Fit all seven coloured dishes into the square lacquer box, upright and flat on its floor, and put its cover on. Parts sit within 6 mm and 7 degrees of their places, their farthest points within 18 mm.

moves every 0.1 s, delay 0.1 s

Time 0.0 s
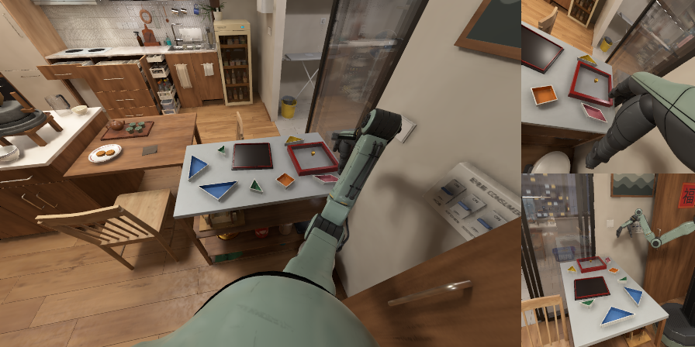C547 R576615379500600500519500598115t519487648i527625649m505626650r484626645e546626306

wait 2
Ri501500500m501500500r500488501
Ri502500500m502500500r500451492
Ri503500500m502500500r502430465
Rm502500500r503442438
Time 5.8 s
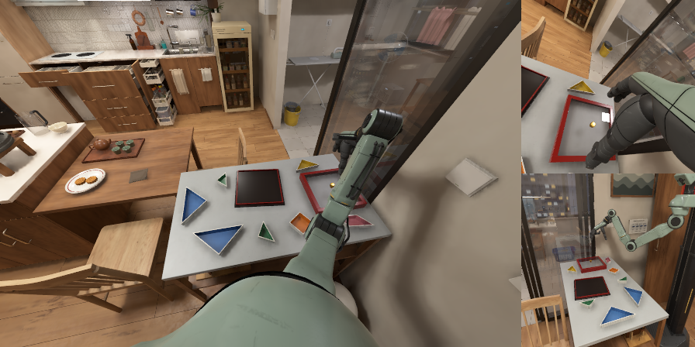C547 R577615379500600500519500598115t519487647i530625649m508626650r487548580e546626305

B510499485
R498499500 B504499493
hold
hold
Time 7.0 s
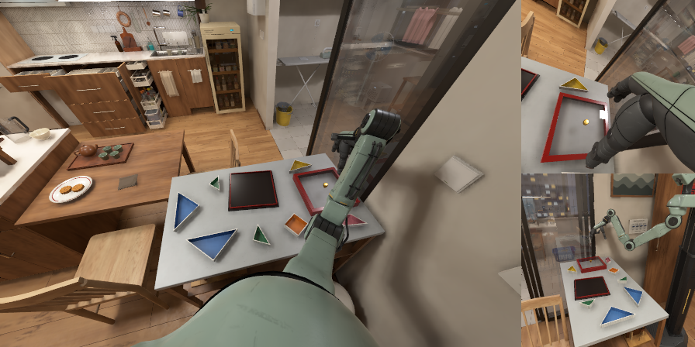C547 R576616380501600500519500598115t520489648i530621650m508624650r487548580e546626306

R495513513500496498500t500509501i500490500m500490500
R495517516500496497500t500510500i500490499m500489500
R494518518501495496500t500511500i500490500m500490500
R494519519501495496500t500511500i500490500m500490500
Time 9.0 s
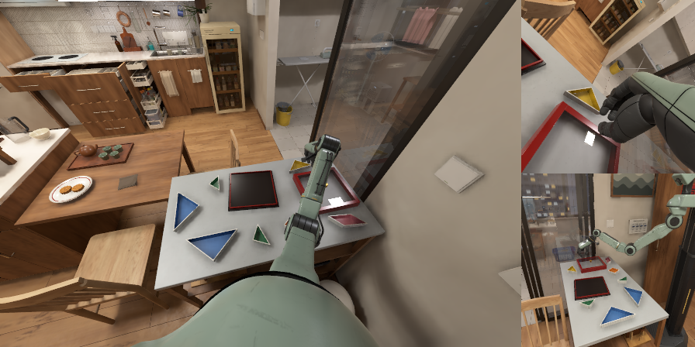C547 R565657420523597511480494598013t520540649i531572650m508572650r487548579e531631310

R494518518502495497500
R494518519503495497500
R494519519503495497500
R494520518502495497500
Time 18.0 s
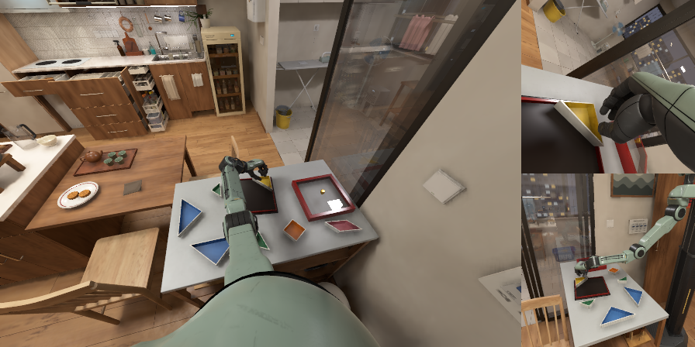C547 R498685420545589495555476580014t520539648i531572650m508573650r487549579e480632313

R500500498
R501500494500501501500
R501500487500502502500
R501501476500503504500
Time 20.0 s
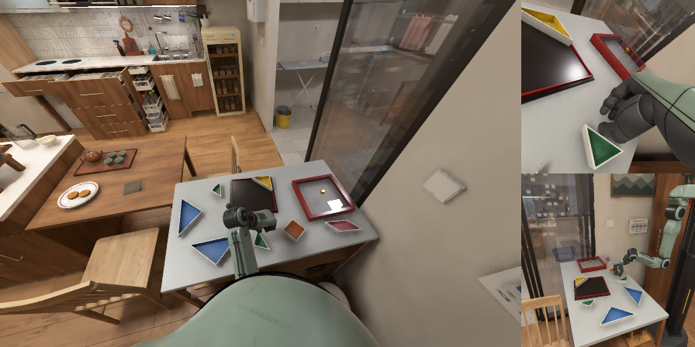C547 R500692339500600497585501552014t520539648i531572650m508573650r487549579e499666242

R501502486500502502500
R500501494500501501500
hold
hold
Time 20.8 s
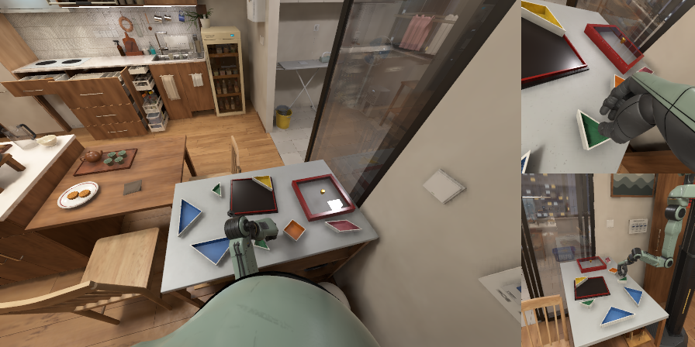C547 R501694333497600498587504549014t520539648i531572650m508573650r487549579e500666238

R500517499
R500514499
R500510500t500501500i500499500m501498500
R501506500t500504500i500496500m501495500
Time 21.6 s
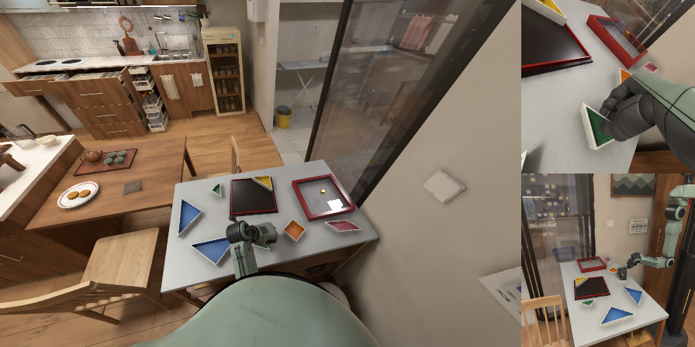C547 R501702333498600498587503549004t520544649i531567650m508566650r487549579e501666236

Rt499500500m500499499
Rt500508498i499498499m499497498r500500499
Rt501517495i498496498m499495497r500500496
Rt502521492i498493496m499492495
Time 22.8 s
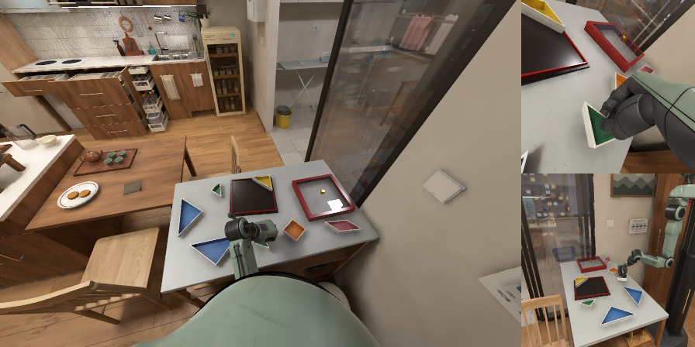C547 R501693333498600498587503550000t520547648i530564649m508564649r487550570e500666239

R496490521499492500500
R494497530499489500500
R493500537500486500500
R492500542501484501500
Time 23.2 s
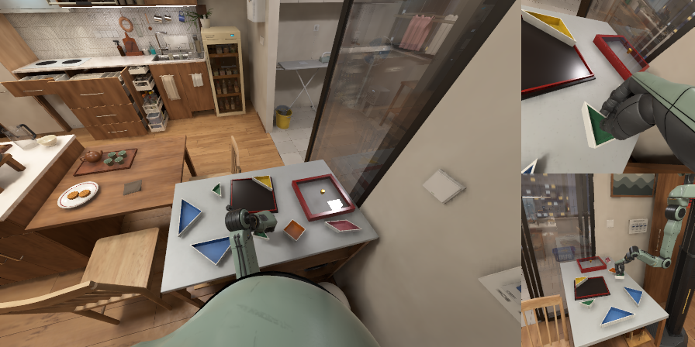C547 R499690344498600497579503561000t520547648i530564649m508564650r487551568e498666249

R491500544501483501500
R491500544501482500500
R491499544501482500500
R491498544501483501500
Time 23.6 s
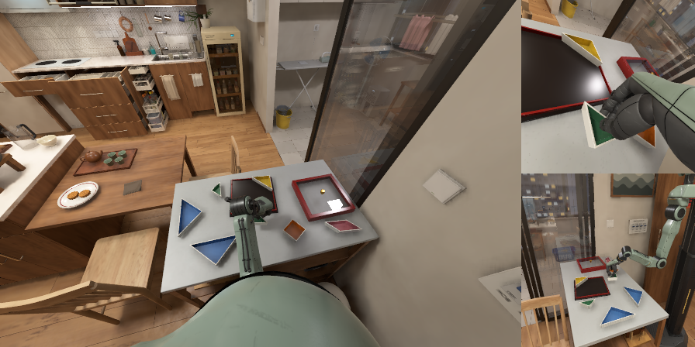C547 R495690363499600496560504580000t520547648i530564649m508564650r487551568e496664262

R491496543501483501500
R491494543501483500500
R492495544501483500500
R491498544501483501500
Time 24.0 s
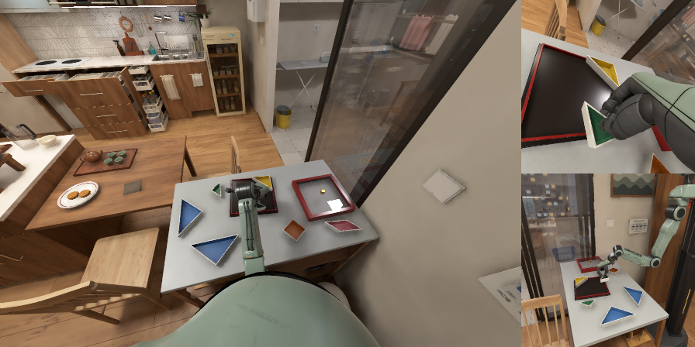C547 R491688382500600496538504592000t520547648i530564649m508564650r487551568e495659277

R491500544501483501500
R491500544501483500500
R491500544501483500500
R491500542501483501500
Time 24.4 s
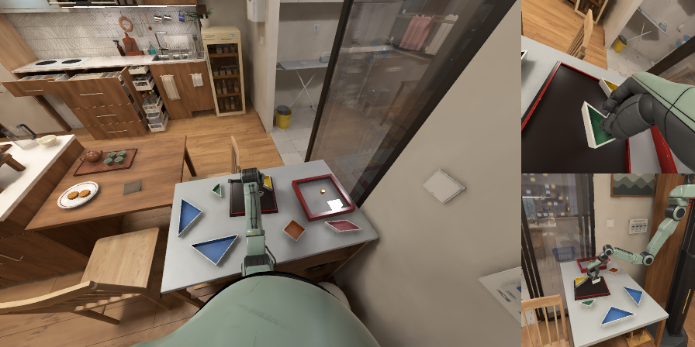C547 R487688401501600495513505599000t520547648i530564649m508564650r487551568e495651293

R493500536501485501500
R495501528502489501500
R496504519502493501500
R497506511501496500500
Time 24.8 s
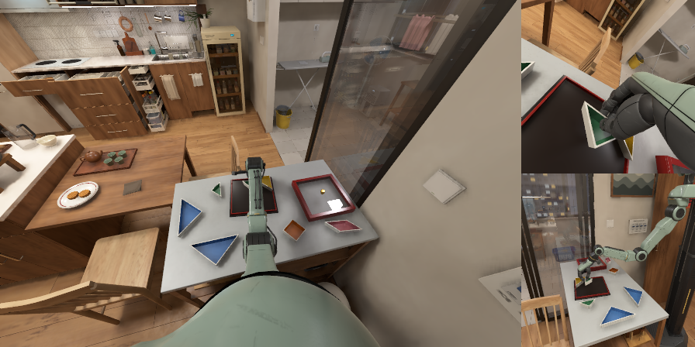C547 R485689416501600496493504600000t520547648i530564649m508564650r487551568e496643304

R498504504501498500500
hold
R500499500
hold
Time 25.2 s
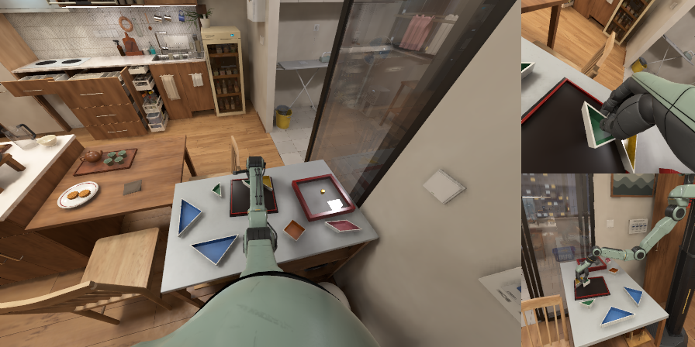C547 R484690418501600497490503599000t520547648i530564649m508564650r487551568e496642305

R500500500
R500503500499497500500
R500506500499495499500
R500509501
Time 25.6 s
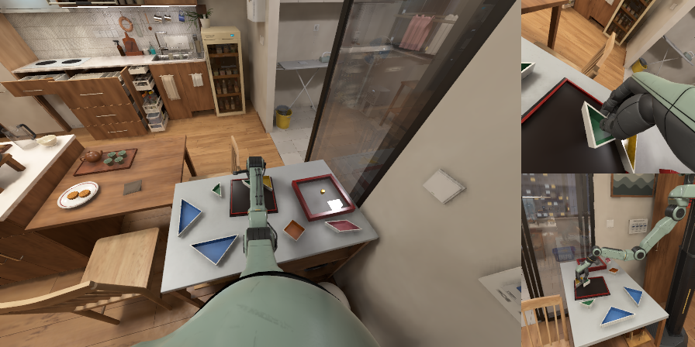C547 R484691418501600496487504599000t520547648i530564649m508564650r487551568e497642305

R500513500499499500500
R500514500
R500513500
R500511499
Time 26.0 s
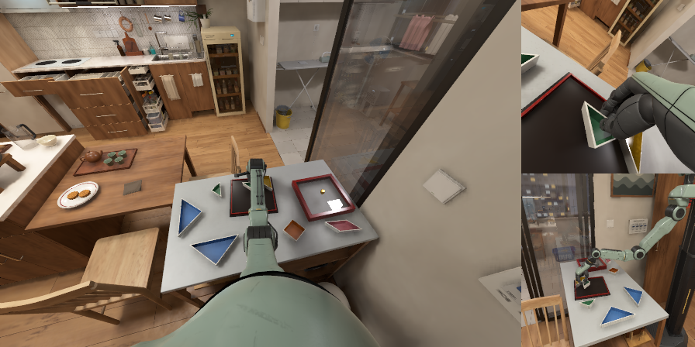C547 R484697418502600495486505599000t520547648i530564649m508564650r487551568e497641306

R500508499t501514496i499493498m499493497r500501500
R500505500t500505499i500498499m500498499r500501500
R500503500t500500499i500501500m500501500r500499500
Rt500500499r500499500
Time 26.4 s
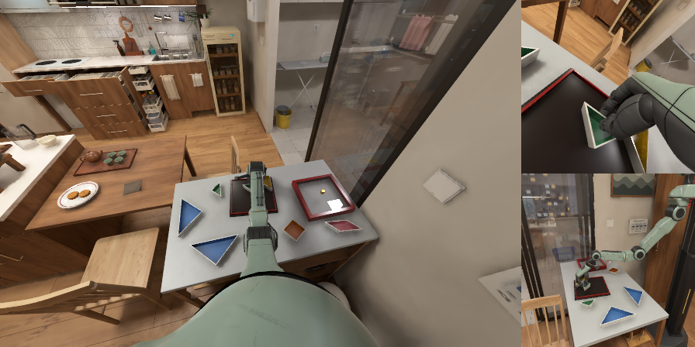C547 R484700418502600495486505599000t519546649i530565650m508564650r487552568e497642306

Rt500500499i500501500m500501500
R500500500t500499500
Rt500498500i500503500m500503500
Rt500494501i500505500m500507500r500499503
Ri500505500r500499506
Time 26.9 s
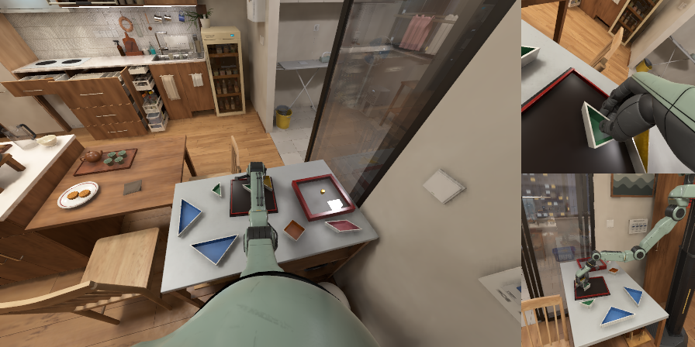C547 R484700418502600495486505599005t519543648i530568650m508567650r487551568e497642306

Rt500497500r500499506
R500499500i500502500r500499507
R500495500t500501500r500499506
R500489500
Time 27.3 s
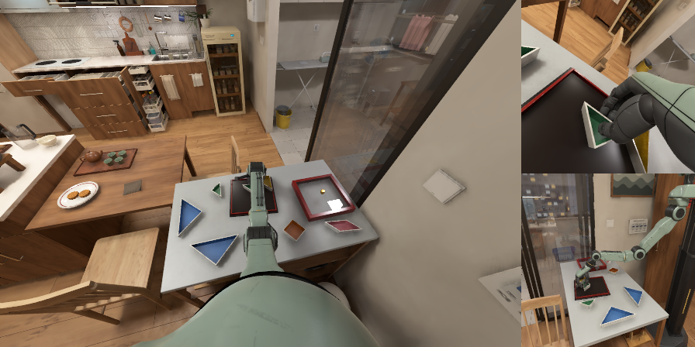C547 R484700418502600495486505599014t519539648i530572650m508572650r487549576e497642306

R500481500r500500502
R501477499
R505484496501501500500
R511494492501502500500
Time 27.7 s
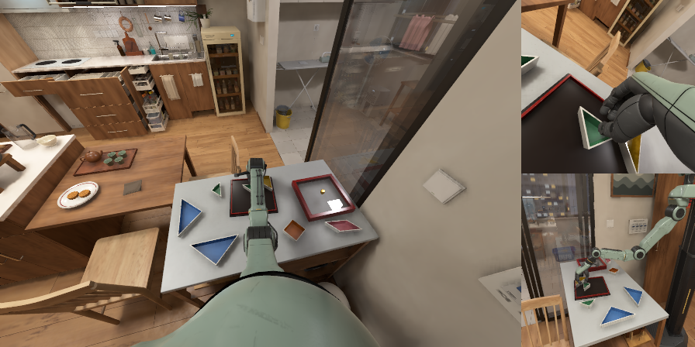C547 R484692418502600496486504599014t519540649i530573650m508572650r487549579e497642305

R521500486502504500500
R531500480503507500500
R539501473504509500500
R544501470504509501500
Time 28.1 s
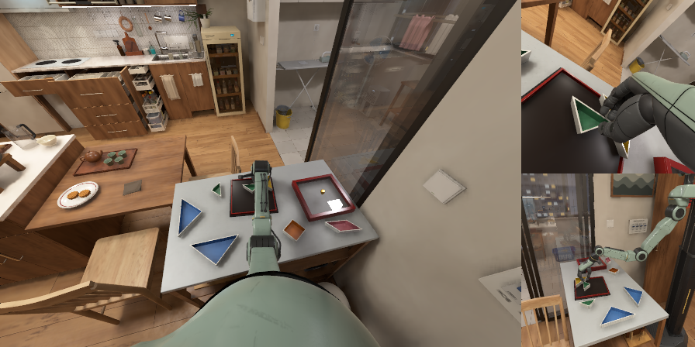C547 R495691411501600500494500600014t519540649i530573650m508572650r487549579e501650294

R546501469504510501500
R546501470505510500500
R545501470505510499500
R544501469504510499500
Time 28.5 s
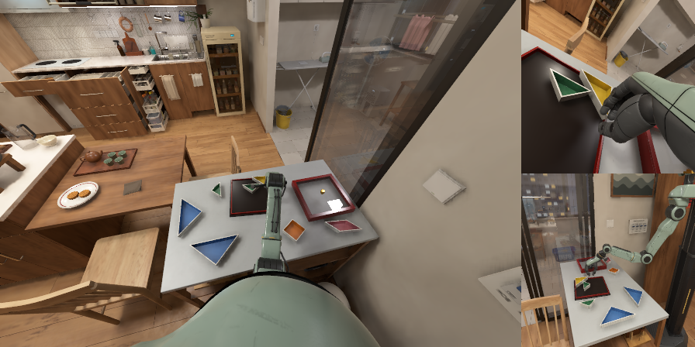C547 R515691398501600508509492599014t519540649i530573650m508572650r487549579e506658278

R545501469504510499500
R545500470504510499500
R545499470504510499500
R545499470505510498500
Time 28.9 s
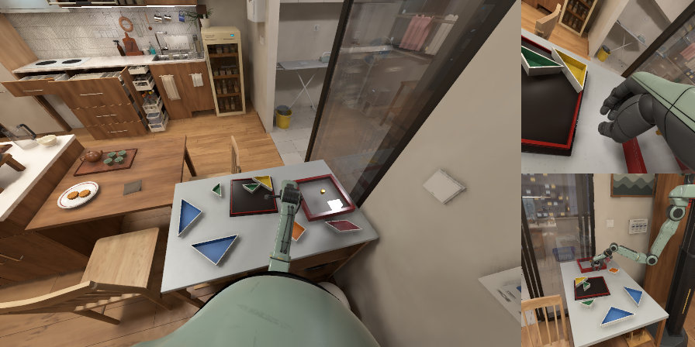C547 R535691385503599514524485596014t519540649i530573650m508572650r487549579e508663265

R545500470505510498500
R544501470504510498500
R544501470504511498500
R545500470504511497500
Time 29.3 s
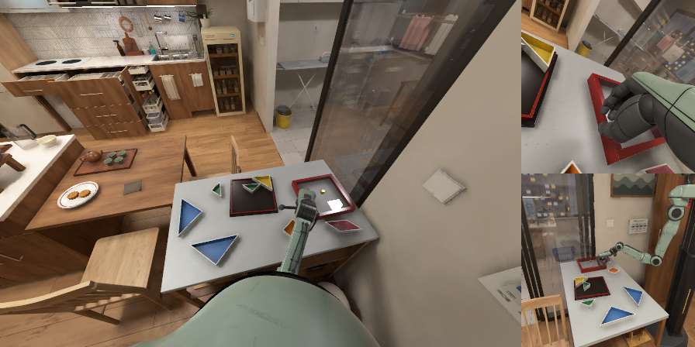C547 R555691372508597521537478590014t519540649i530573650m508572650r487549579e508665255

R545501470504510497500
R545501470504510497500
R544501470504510497500
R543502470503510497500
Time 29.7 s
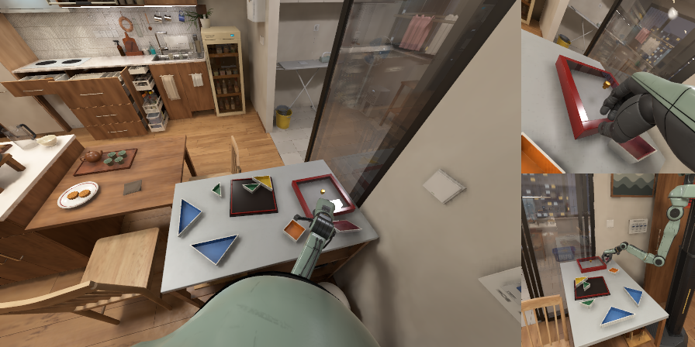C547 R575691359515595526550470581014t519540649i530573650m508572650r487549579e507666248

R537504475503509497500
R529506481502507497500
R519506488501505498500
R511503493501503499500
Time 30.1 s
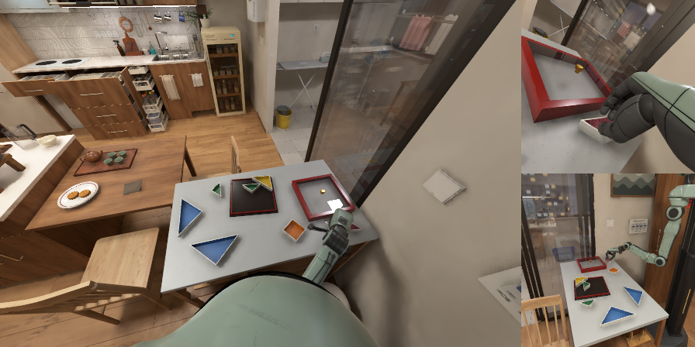C547 R590693349521594528558465574014t519540649i530573650m508572650r487549579e506666246

R505502497
R501501499
hold
hold
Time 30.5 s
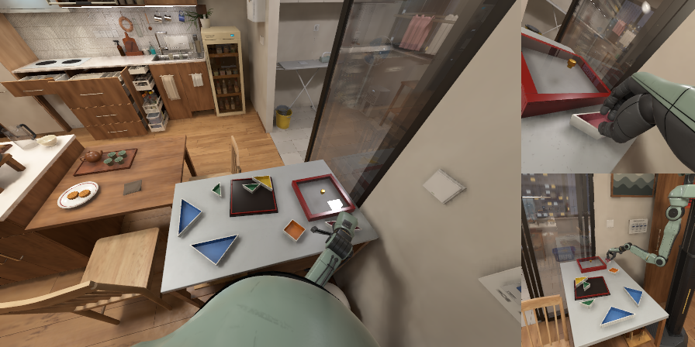C547 R592693347522593528559464572014t519540649i530573650m508572650r487549579e506666246

R499504499500500499500
R498509499500501498500
R498514499
R499516500
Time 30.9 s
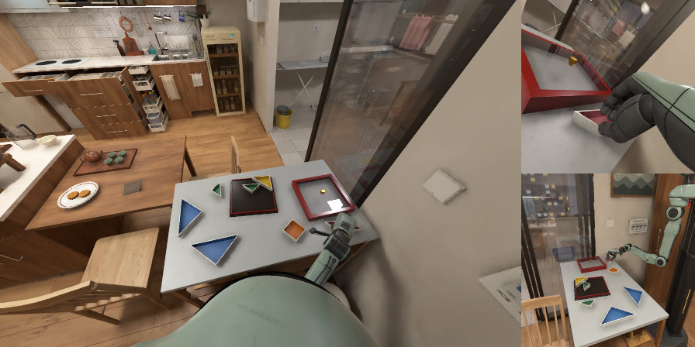C547 R591697347524593528559463572014t519540649i530573650m508572650r487549579e505666244

R500515500
R500511500t500501500i500499500m500498500
R500506500t500505500i500496500m500495500
R500503500m500495500
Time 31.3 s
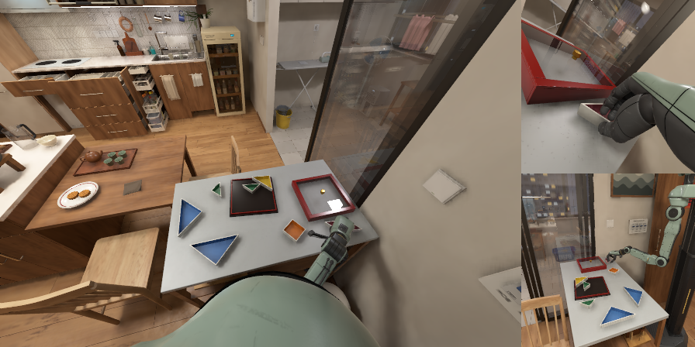C547 R591702347524593528559463572011t519541649i530571650m508570650r487549579e504666244

Rt500505500i500496500m500494500
Rt500504500i500496500m500494500
Rt500499500i500496500m500495500
Ri500495500m500500499
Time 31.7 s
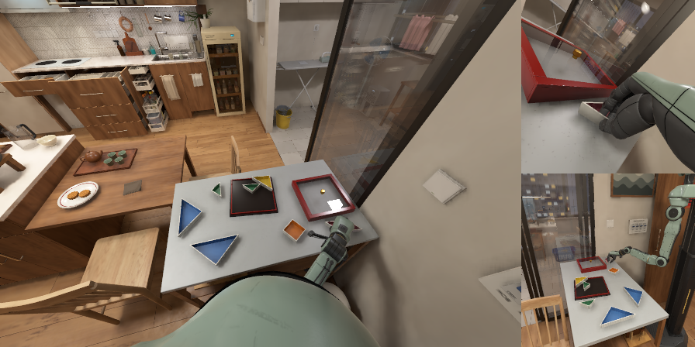C547 R592702347524593528559463572002t519545649i530566650m508565651r487549579e505666244

Rt500503500i500499500m500497499
Rt501512497i499497499m499494498r500500499
Rt502520493i499494497m499490496r500500496
Rt503524490i498490495m499488493
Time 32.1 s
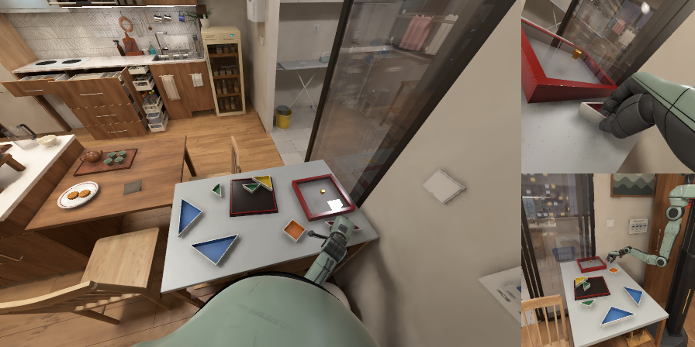C547 R592702347524593528559463572000t520547649i530565650m508564651r487549578e505666244

Rm499488493r500500496
R500495500i498489496m498487494r500500497
R500489500t502522492m498487494r500500497
R500480500r500501497
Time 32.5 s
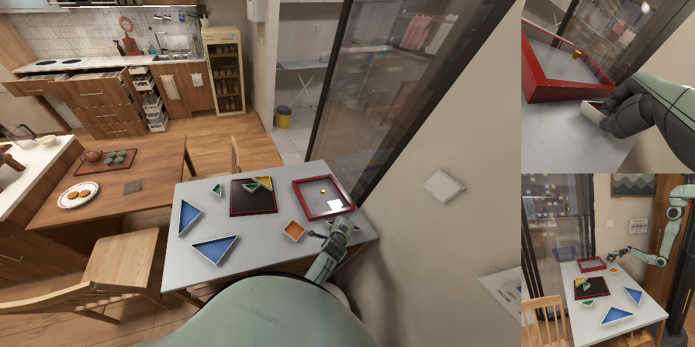C547 R591700347524593528559463572000t520547648i531565650m508564651r487549573e505666244

R499473500
R495471503t502523491i497490496r500501497
R489473507
R479483513r500501497
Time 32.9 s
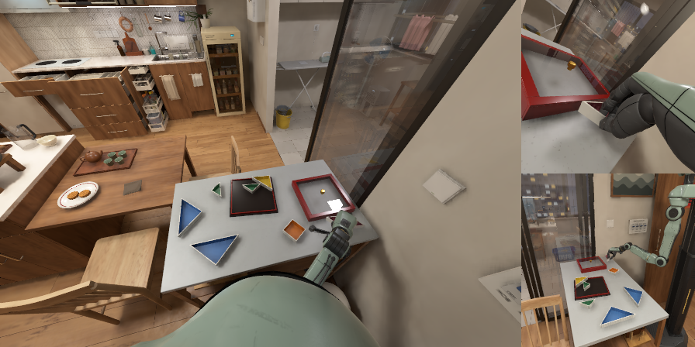C547 R589689348524593528559463572000t520547649i531565650m509564651r487550570e505666245

R469494518
R461500522
R457500525500499500500
R454500526
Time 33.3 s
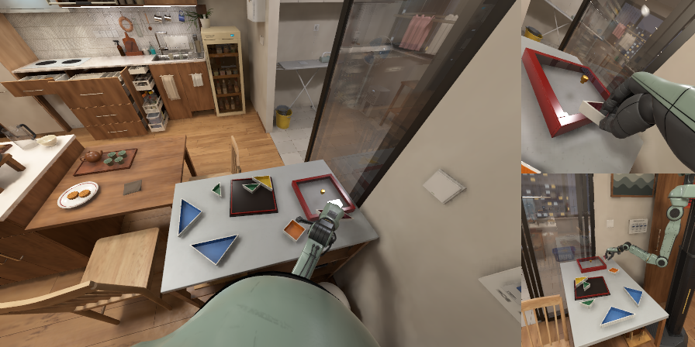C547 R573687357524593528559463572000t520547649i530565650m509563651r487551568e503666245

R454500527
R455501527
R455500527
R455500527
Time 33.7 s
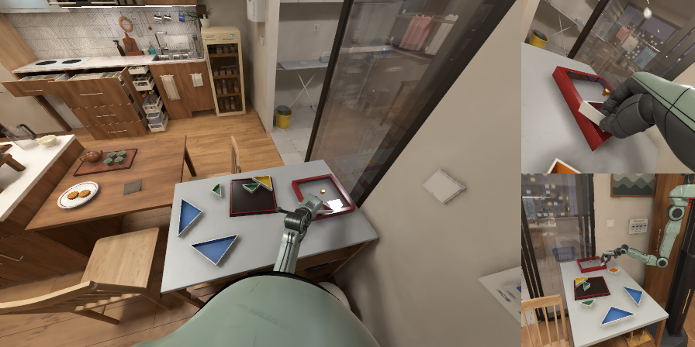C547 R553687369524593528559463572000t520547649i530565650m509563651r487551568e503666248

R455500526
R454500526
R454500526
R455500527
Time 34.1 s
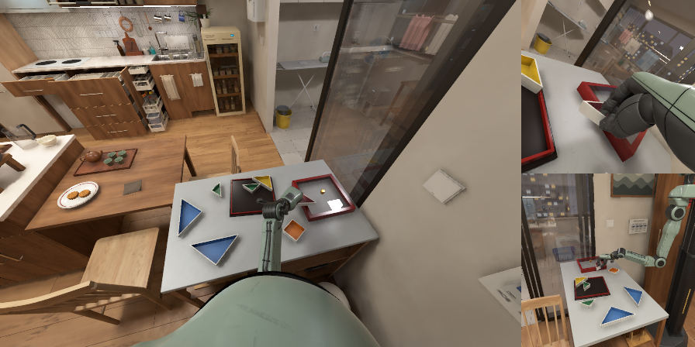C547 R533688381524593528559463572000t520547649i530565650m509563651r487551568e501665256

R455500527
R455501526
R455502526
R455502526
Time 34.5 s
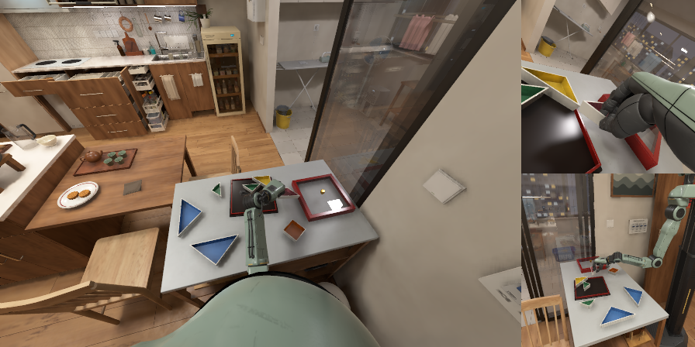C547 R513688393524593528559463572000t520547649i530565650m509563651r487551568e496662268

R455501526
R455500526
R454499527
R454499527
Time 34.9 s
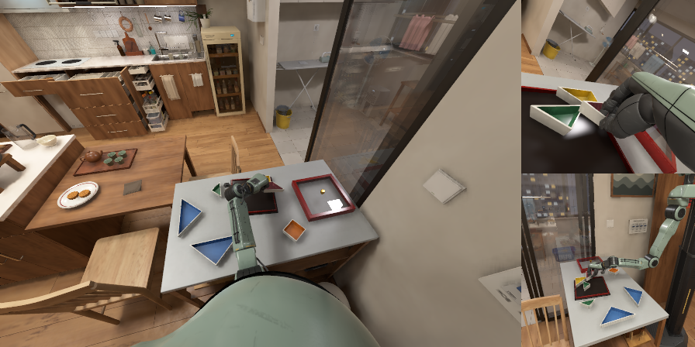C547 R493689404524593528559463572000t520547649i530565650m509563651r487551568e488656281

R455500526
R455500526
R456499525
R463500521
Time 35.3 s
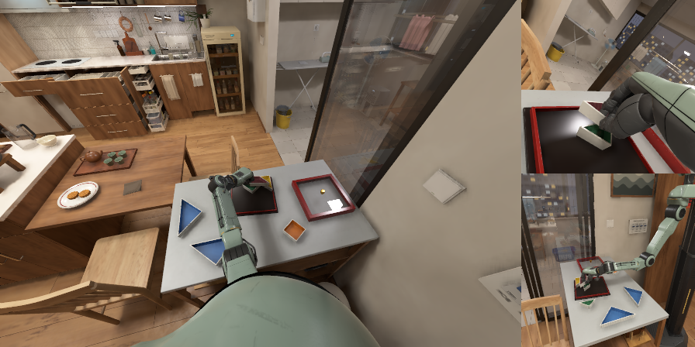C547 R473689416524593528559463572000t520547649i530565650m509563651r487551568e477646295

R471501517
R480503511
R489504506
R495504502
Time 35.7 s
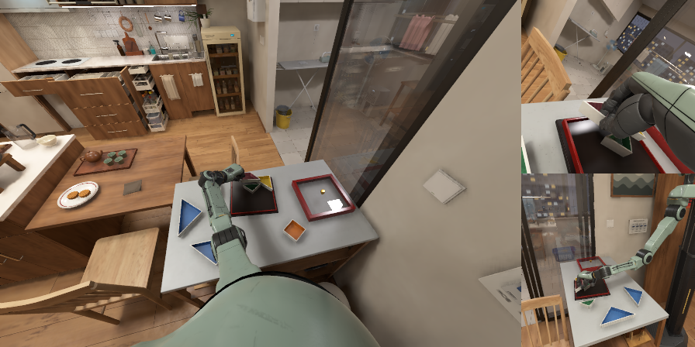C547 R464691421524593528559463572000t520547649i530565650m509563651r487551568e471638303

hold
hold
hold
R501500499499497499500
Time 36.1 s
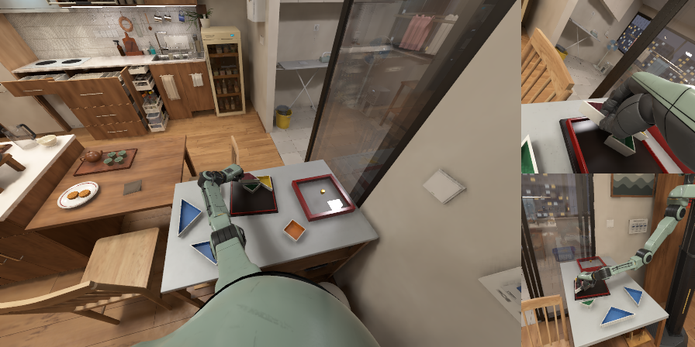C547 R463691421524593528559464572000t520547649i530565650m509563651r487551568e471638303

R502502499498494498500
R502507498498496499500
R502511499
R502514499
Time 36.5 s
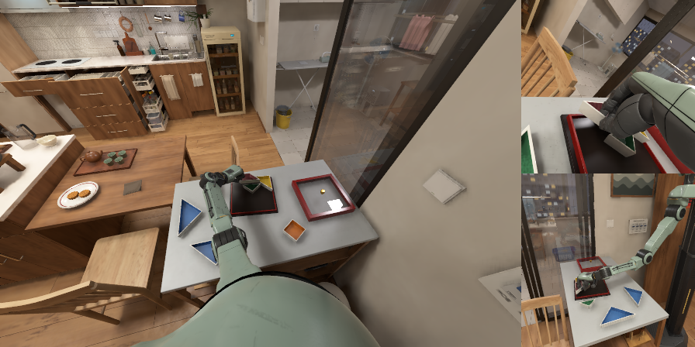C547 R464694421523594527554465576000t520547649i530565650m509563651r487551568e472640302

R502513499
R502511499
R503508499t501517494i499492497m498491495r500501500
R502505500t500506498i500497499m499497498
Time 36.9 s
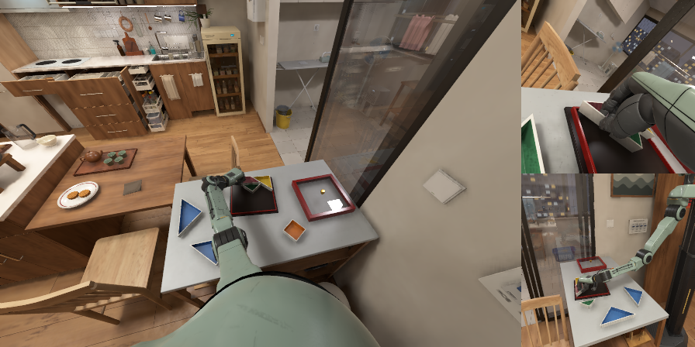C547 R465699420523593527554465576000t520547649i531565650m509564651r487551568e472640302

R501502500t500499500i500501500m501500500r500499500
Rm501500500r500499500
Ri499501500m500501500
R501500500t500500499
Rt500498500i500503500m500503500
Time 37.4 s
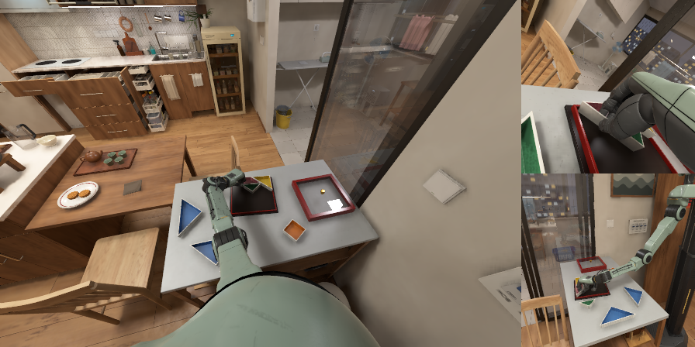C547 R465700420523593527554465576003t520545649i530567650m509565651r487550568e473640302

R500500500t500493500i500506500m500508499r500499503
Ri500506500r500499506
Rt500497500i500503500m499505499r500498507
R500499500m499501500r500499507
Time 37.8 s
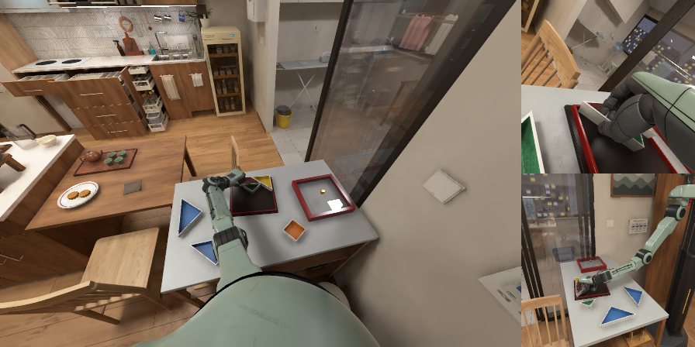C547 R465700421523593527554465576015t520538649i530572650m509573650r487549572e472639302

R500495500r500499506
R500490499r500500504
R500482499
R501477499
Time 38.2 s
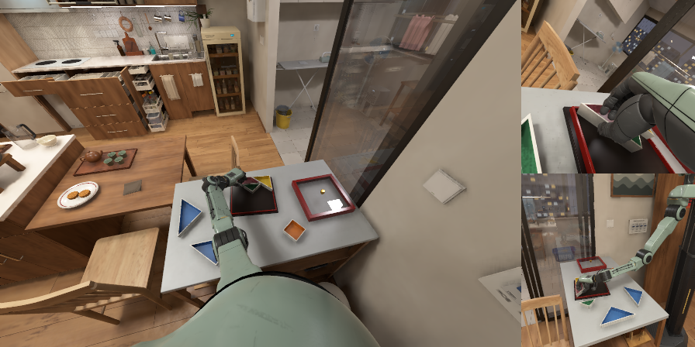C547 R465697420523593527554465576015t520539649i530572650m508573650r487548579e473641301

R504482497500498500500
R509492492500496500500
R515498486500493500500
R520500480500490500500
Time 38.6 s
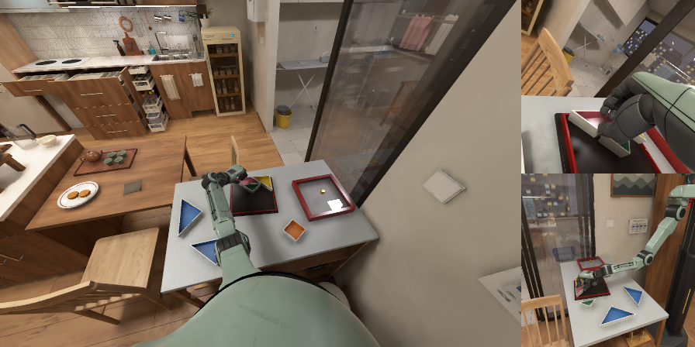C547 R468690418522593528551465579015t520539649i530572650m508573650r487548579e478647295

R524501476500488500500
R528501473500487500500
R531500470500485500500
R533500468500484501500
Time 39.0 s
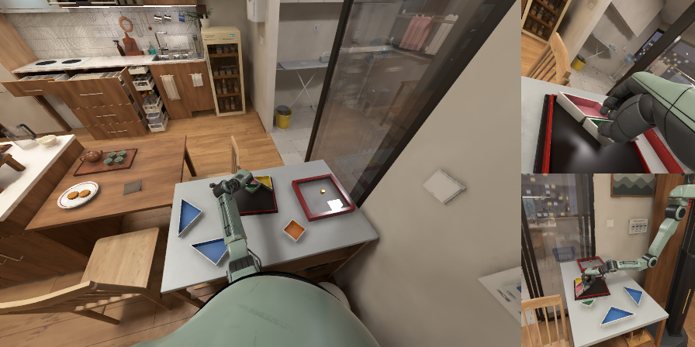C547 R478691407516594531535465587015t520539649i530572650m508573650r487548579e489658277

R534500467500483501500
R534501467500483500500
R533501468500484500500
R531503470500485500500
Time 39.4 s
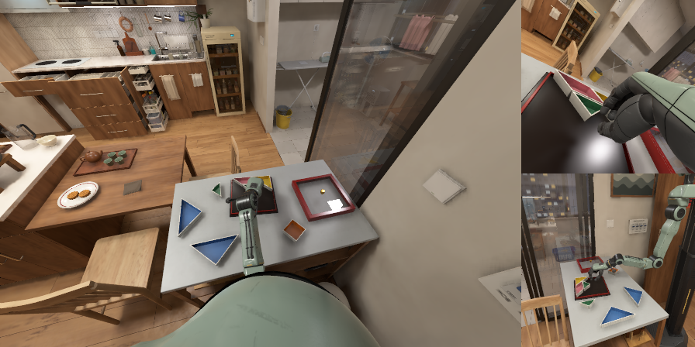C547 R492691393507594534512465593015t520539649i530572650m508573650r487548579e499664259

R530506471500485500500
R530506472500486500500
R530504472499486501500
R530502471499485501500
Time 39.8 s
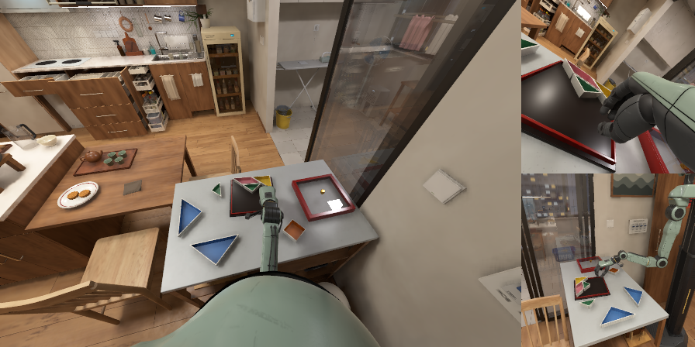C547 R506692380499593536492464593015t520539649i530572650m508573650r487548579e502666248

R531501470499484500500
R533500469499483500500
R534501467499482500500
R535501467499482500500
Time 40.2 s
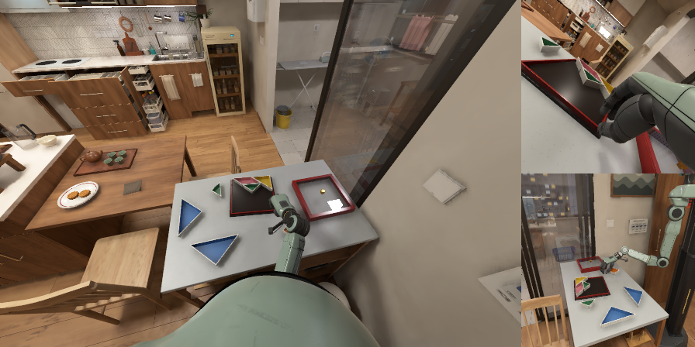C547 R519692366490593534469464588015t520539649i530572650m508573650r487548579e504666246

R535501467499482501500
R536501467498482501500
R536501466497482500500
R534501468498483500500
